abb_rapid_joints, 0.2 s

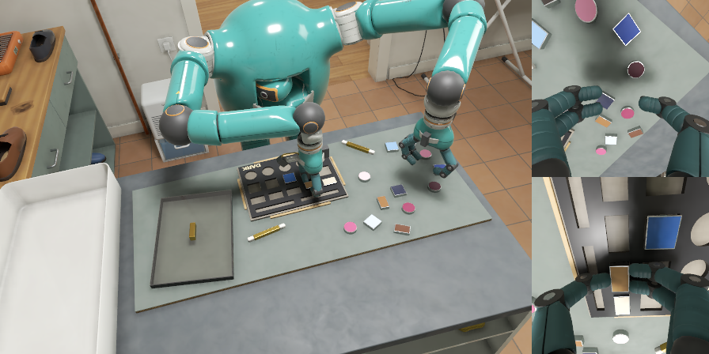R joints 113 42 -74 97 -86 90 80, 480 -14 21, 1 1 -100, -100 0 -1, 19, tips 0 -19 130, 12 17 130, -12 17 130. L joints 132 71 -102 88 -68 83 70, 559 253 87, 0 0 -100, 87 50 0, 42, tips 0 30 130, 12 -29 131, -12 -29 131. Torso joints 400. Base. Camera 1187 -213 877, -67 8 -74, 22 97 -10
T_ROB_R: MoveAbsJ [113.3,42.3,-73.9,97.4,-85.6,90.1,79.7], vmax, fine, tool0;
T_ROB_R: g_MoveTo 19.1;
T_ROB_R: Set_thumb [0.0,-19.1,129.8];
T_ROB_R: Set_index [11.5,17.3,130.2];
T_ROB_R: Set_middle [-11.5,17.0,130.2];
T_ROB_L: MoveAbsJ [131.5,71.0,-101.9,88.4,-67.6,82.6,70.1], vmax, fine, tool0;
T_ROB_L: g_MoveTo 42.5;
T_ROB_L: Set_thumb [0.0,30.5,129.8];
T_ROB_L: Set_index [11.5,-29.1,131.0];
T_ROB_L: Set_middle [-11.5,-29.1,130.9];
Set_torso [399.9];
Set_base [0.0,0.0,0.0];

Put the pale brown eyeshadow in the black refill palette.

T_ROB_R: g_MoveTo 24.9;
T_ROB_R: Set_thumb [0.0,-22.1,129.2];
T_ROB_R: Set_index [11.5,20.9,130.2];
T_ROB_R: Set_middle [-11.5,20.6,130.2];
T_ROB_L: MoveAbsJ [131.3,69.4,-101.6,87.5,-67.5,82.4,70.7], vmax, fine, tool0;
T_ROB_L: g_MoveTo 42.6;
T_ROB_L: Set_thumb [0.0,30.4,129.9];
T_ROB_L: Set_index [11.5,-29.3,131.2];
T_ROB_L: Set_middle [-11.5,-29.3,131.2];
Set_base [-0.1,0.2,0.0];
